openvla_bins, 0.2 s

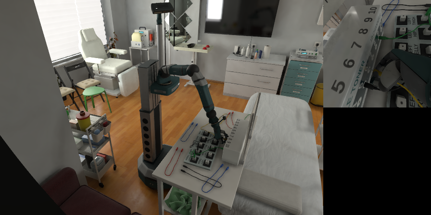R 497 251 1599, 78 53 34, -42 84 -36, 2, tips 18 34 106, 19 56 107, 7 45 63. Base. Camera 1915, -3 -87 -49

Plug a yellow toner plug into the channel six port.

129 128 128 129 128 127 0 129 130 127 129 126 126 128 128 128 128 128 128
